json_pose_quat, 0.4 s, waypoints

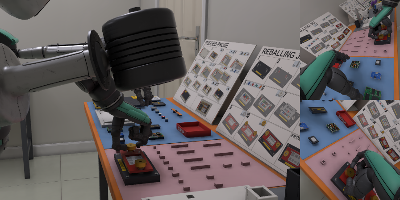R 437 76 30, -1 0 -100, 96 28 -1, 15, tips 14 26 107, 18 67 109, 7 44 64, -9 40 58, -22 40 52. L 479 321 90, 0 -30 -96, -63 75 -23, 96, tips 15 12 123, 21 -106 124, 4 -106 125, -13 -107 122, -28 -104 102. Base. Camera 276 -734 335, 24 95 -21, 97 -25 0
{"right": {"position": [0.437, 0.076, 0.030], "rotation": [0.002, -0.600, -0.800, 0.004], "gripper": 0.015, "thumb": [0.014, 0.026, 0.107], "index": [0.018, 0.067, 0.109], "middle": [0.007, 0.044, 0.064], "ring": [-0.009, 0.040, 0.058], "little": [-0.022, 0.040, 0.052]}, "left": {"position": [0.479, 0.321, 0.090], "rotation": [0.049, 0.328, -0.933, 0.142], "gripper": 0.096, "thumb": [0.015, 0.012, 0.123], "index": [0.021, -0.106, 0.124], "middle": [0.004, -0.106, 0.125], "ring": [-0.013, -0.107, 0.122], "little": [-0.028, -0.104, 0.102]}, "base": [0.000, 0.000, 0.000]}

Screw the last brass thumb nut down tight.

{"right": {"position": [0.438, 0.078, 0.031], "rotation": [0.003, -0.337, -0.941, -0.001], "gripper": 0.017, "thumb": [0.016, 0.024, 0.106], "index": [0.018, 0.071, 0.108], "middle": [0.006, 0.044, 0.073], "ring": [-0.010, 0.041, 0.063], "little": [-0.021, 0.039, 0.058]}, "left": {"position": [0.478, 0.321, 0.090]}}
